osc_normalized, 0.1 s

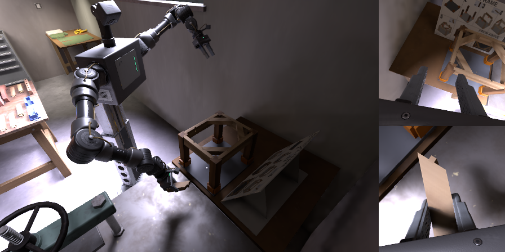R 522 -400 929, 39 16 -90, 39 -92 0, 32. L 562 255 1404, 62 -29 -73, -42 -91 0, 45. Base. Camera 782 -920 1801, -24 74 -63, 96 28 -4

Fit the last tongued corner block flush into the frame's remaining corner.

[0.007, 0.038, 0.076, 0.000, -0.001, -0.117, 1.00, 0.000, 0.000, 0.000, 0.000, 0.000, 0.000, 0.17, 0.000, 0.000, 0.000]
